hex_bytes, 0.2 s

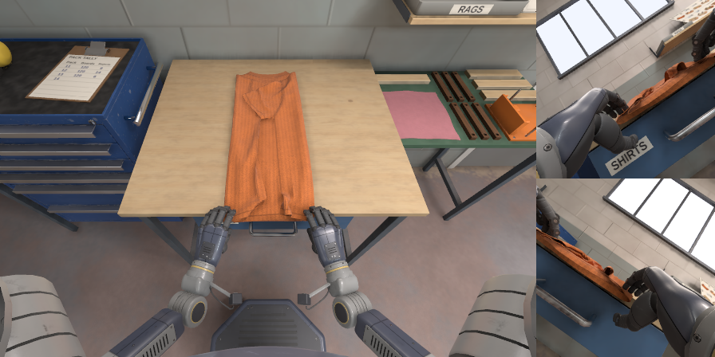R 118 660 275, -21 57 79, -15 -82 55, 49, tips 15 15 124, 21 79 125, 4 79 125, -13 80 122, -28 82 109. L -109 660 276, 22 57 79, -15 82 -55, 49, tips 15 -15 124, 21 -79 126, 4 -80 125, -13 -79 121, -28 -81 109. Base. Head 0 57. Camera 776, 0 84 54, 100 0 0

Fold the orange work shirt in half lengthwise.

7FD7FF81A7247FC8068138008008007FE80C8018008008008008008008008008007FB80B81A8D17FA8067F2800800800800800800800800800800800800800800800800800800800800
